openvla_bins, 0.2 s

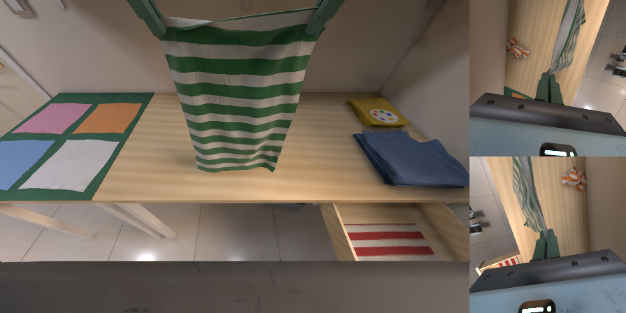R 124 -207 241, -21 22 95, -1 -97 23, 2. L -122 -208 243, 21 24 95, -1 97 -24, 2. Base. Head 0 52. Camera 1303, 0 -62 -78

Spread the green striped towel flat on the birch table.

128 128 128 128 128 128 6 128 128 128 128 128 128 1 122 105 128 128 128
